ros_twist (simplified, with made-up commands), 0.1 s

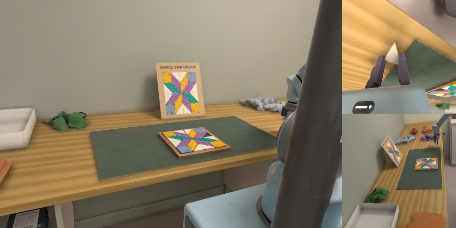R 422 -381 51, 0 0 -100, -66 75 0, 30. Base. Camera -214 424 405, 87 -37 -32, -38 -92 4

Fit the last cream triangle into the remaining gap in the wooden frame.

twist: {linear: {x: 0.072, y: 0.173, z: 0.038}, angular: {x: -0.01, y: -0.01, z: -0.81}}
gripper: {position: 0.028}
cmd_vel: {linear: {x: 0.000, y: 0.000}, angular: {z: 0.00}}
